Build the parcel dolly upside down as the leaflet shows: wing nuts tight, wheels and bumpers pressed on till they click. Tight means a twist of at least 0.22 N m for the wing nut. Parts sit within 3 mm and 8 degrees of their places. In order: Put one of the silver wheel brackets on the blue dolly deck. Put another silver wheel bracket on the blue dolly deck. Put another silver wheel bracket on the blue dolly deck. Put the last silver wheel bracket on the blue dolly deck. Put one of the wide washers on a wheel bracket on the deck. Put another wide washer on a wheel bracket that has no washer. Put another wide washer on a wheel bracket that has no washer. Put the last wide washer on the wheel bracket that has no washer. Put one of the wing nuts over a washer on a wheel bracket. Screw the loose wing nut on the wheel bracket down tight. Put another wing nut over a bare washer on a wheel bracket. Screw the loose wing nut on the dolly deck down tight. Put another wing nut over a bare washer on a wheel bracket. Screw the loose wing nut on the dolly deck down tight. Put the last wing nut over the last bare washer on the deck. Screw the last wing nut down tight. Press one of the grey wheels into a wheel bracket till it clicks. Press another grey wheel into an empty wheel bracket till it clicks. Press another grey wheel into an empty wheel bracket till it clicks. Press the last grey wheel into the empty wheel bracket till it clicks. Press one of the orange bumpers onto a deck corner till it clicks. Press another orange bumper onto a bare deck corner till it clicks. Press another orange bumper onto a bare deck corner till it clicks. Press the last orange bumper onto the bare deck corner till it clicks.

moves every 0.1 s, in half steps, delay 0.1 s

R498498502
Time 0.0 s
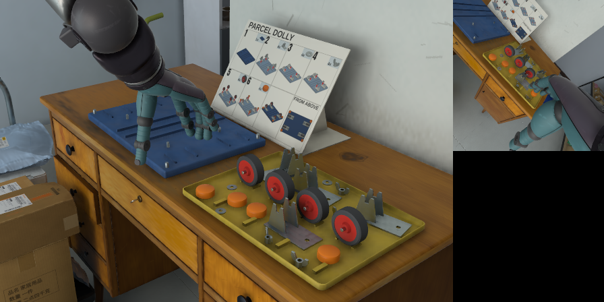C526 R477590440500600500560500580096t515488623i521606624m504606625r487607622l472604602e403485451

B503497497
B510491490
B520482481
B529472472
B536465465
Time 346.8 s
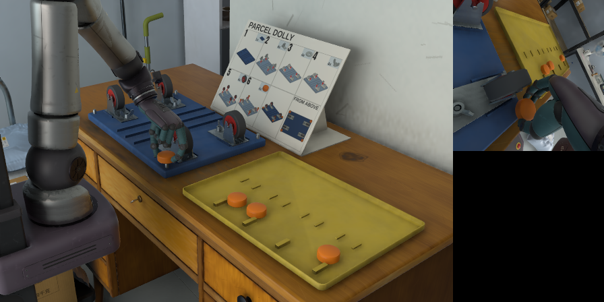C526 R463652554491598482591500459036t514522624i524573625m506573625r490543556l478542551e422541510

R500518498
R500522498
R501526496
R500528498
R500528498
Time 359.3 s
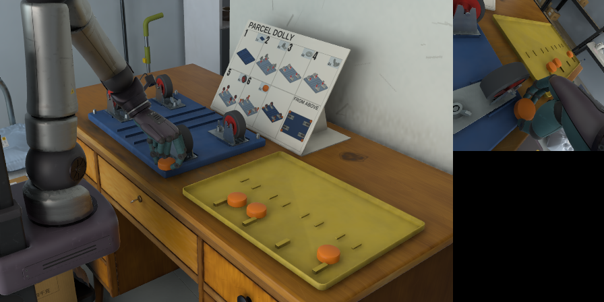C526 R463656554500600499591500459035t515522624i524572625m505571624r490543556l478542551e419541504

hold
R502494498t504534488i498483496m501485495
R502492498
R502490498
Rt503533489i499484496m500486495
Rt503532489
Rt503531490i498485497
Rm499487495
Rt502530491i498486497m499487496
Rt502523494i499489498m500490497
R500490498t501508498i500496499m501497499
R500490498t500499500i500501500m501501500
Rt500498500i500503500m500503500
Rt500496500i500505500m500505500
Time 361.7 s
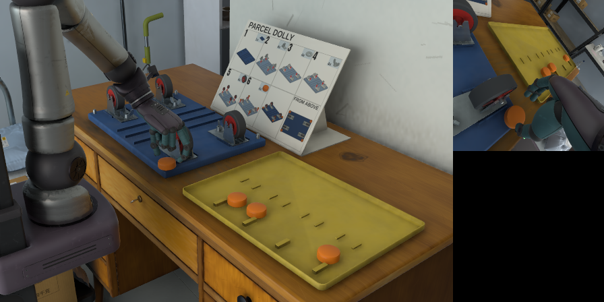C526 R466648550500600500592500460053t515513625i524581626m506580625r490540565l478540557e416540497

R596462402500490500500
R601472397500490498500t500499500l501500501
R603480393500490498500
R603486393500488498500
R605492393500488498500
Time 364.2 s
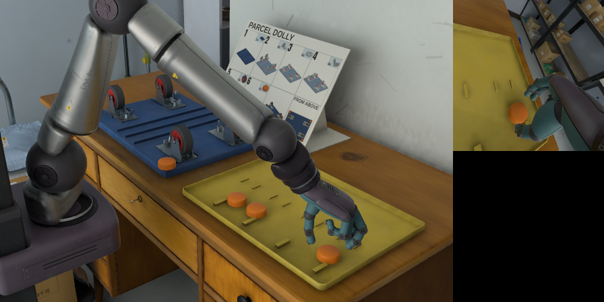C526 R548653469500600500599500489055t515512625i524582625m506582625r490540566l479540559e453549490

hold
hold
hold
R498498502
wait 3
R498512500
R498526498
R498538498
R498538498
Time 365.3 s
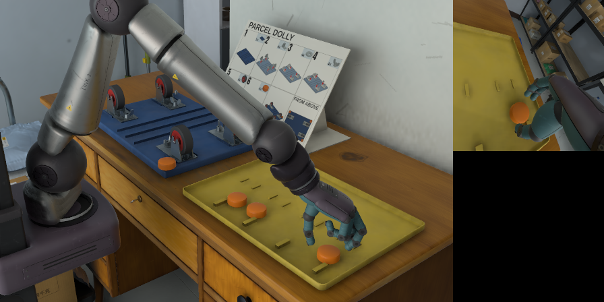C526 R548655469500600500599500489055t515512625i524582625m506582625r490540566l479540559e454549490

R498526498
hold
hold
hold
hold
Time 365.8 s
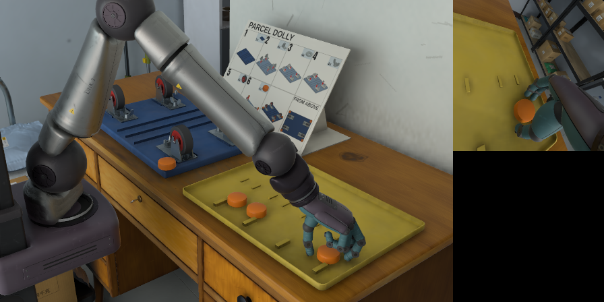C526 R548660469500600500599500489055t515512625i524582625m506582625r490540566l479540559e456551487

Rt500506500i500494500m500494500
Rt500512500i500488500m500488500
Rt500512500i500488500m500488500
Rt500504499i499498499m500498499
Rt502518496i499493498m500494498r500500498l500500499
Rt503532490i498487496m499488495r500500497l500500497
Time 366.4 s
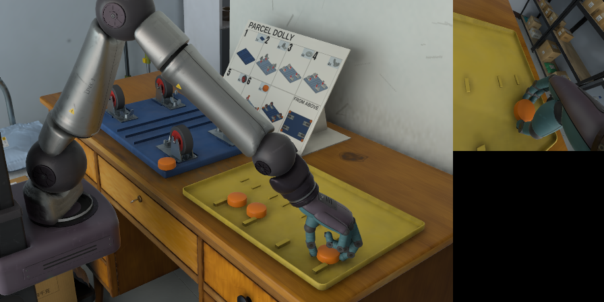C526 R548660469500600500599500489039t515520625i524573625m506573625r490540566l479540559e456551487

Rt503536487i498482495m499483494r500500497
Rt503534488r500500497l501500498
Rt503535487i498479495m500481494r500500497l501501498
Rr500500497l501501498
Rr500500497l500500498
Rt504535487i497481495r500500497l500500498
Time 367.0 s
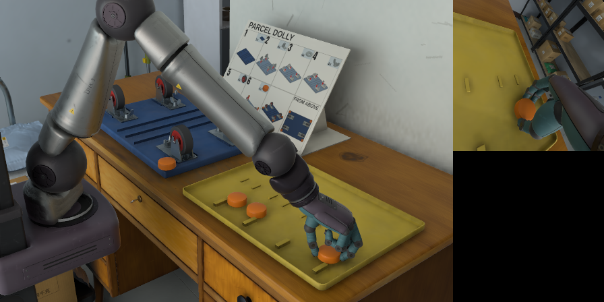C526 R548660469500600500599500489035t515523624i525572625m506573625r490540561l479540555e456551487

Rt504533488i497482495m500483494l500500498
R498494500t504530490i497484496m500485495r500501498l500501498
R497474504t504528491
R498448512500498500500i497485496m499486495r500501499l500501499
R499424538500488500500t503528491r499501499
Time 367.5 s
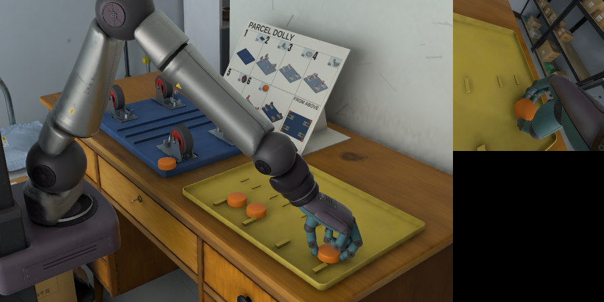C526 R548659469500600500599500489035t515522624i524572625m506573625r490541557l479541552e456550488

R499412566500478500500
R499420599500466500500t502529491i498484496m500485495r500501499
R499436623500460500500t503531490i498483496r500501499
R499458639500454500500
R500474647500452498500
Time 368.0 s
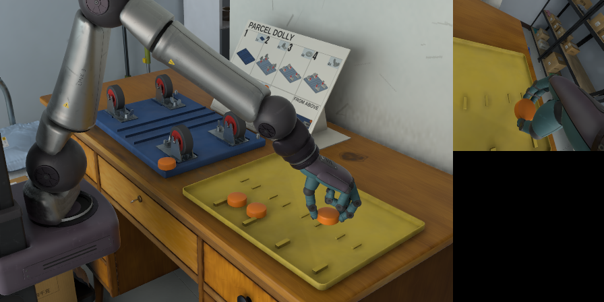C526 R548645483500600500600500504035t515522624i523572625m505572625r490542556l478542551e448546493

R498486651500450498500
R495492653502450498500
R492496652502448500500t502530490r500501500
R486498651502448500500
R480498651500448500500
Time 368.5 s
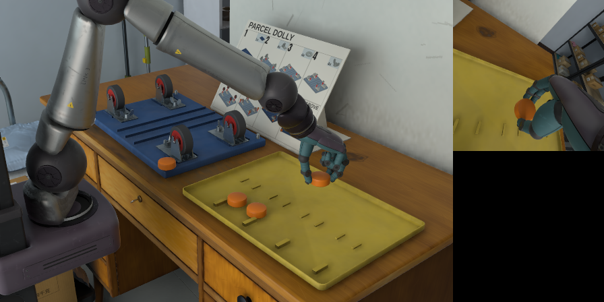C526 R548642512501600500593499537035t515522624i523573625m505572625r490543556l478542551e447546495

R474498650500448498500
R466498649502448498500
R460496646502450498500
R454496645502450498500
R448498644502450500500
